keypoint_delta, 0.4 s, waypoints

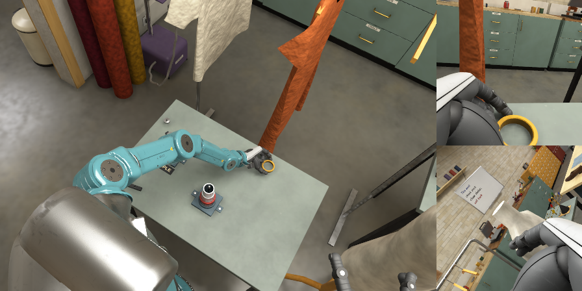R 266 502 78, 20 0 98, 97 15 -20, 96, tips 15 -12 123, 21 106 124, 4 106 125. L 300 1234 600, 69 67 -28, -37 0 -93, 32, tips 16 -15 125, 15 -81 125, 6 -43 74. Base. Camera 1247, 7 87 48, 100 -8 0

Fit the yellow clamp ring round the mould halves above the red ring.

R500500500500500501500500501 L497476497506501514494501483t500488498i501512499m500500498 B500500500
